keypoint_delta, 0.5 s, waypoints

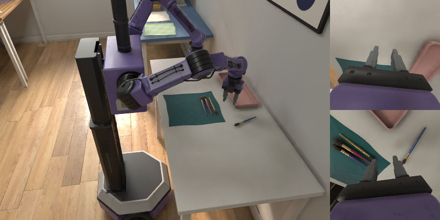R 332 793 1025, -1 100 1, 86 1 -51, 44. L 183 795 1358, 0 100 0, 99 0 11, 38. Base. Camera 893, -1 64 77, 100 1 0

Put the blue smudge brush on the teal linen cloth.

R602511446522501524480500471 L500500500500500500500500500 B500500500
